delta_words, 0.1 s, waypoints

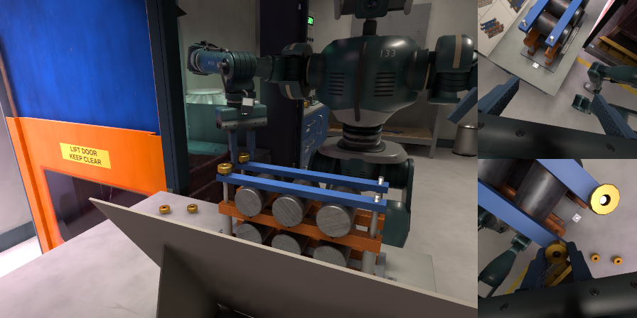R 3 214 666, 1 100 0, -93 1 -38, 31. L 422 112 522, -54 83 10, 18 0 98, 110. Base. Camera 417, -1 31 95, 100 2 0

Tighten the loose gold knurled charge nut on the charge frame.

R right 1 cw 26 close 31 L near 1 tipaway 0 B500500500
